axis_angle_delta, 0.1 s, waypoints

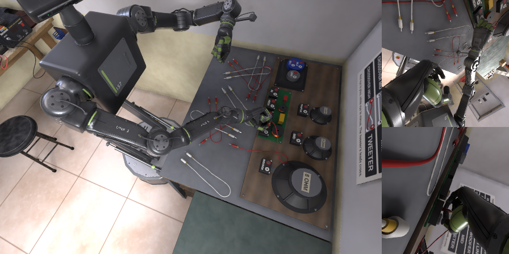R 685 99 46, 90 -23 -37, 26 97 2, 0, tips 15 36 105, 19 55 109, 6 45 63, -10 43 56, -22 41 51. L 394 257 223, -10 -99 9, -12 10 99, 11, tips 17 -28 106, 17 -65 108, 6 -44 74, -10 -40 66, -21 -39 59. Base. Camera 567 -363 807, -24 40 -88, 93 36 -9

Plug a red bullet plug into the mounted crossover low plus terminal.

right position: -0.1 0.1 -0.8; rotation: -0.12 0.98 0.12 0.5; gripper: 0.0; thumb: 0.5 1.6 -0.9; index: 0.3 -1.7 -1.2; middle: 0.0 0.0 0.0; ring: 0.0 0.0 0.1; little: 0.0 0.0 0.0
left position: 0.2 0.1 -0.1; rotation: -0.11 0.99 0.04 0.1; gripper: 1.1; thumb: 0.0 0.0 0.0; index: 0.0 0.0 0.0; middle: 0.0 0.0 0.0; ring: 0.0 0.0 0.0; little: 0.0 0.0 0.0
base: 0.0 0.0 0.0
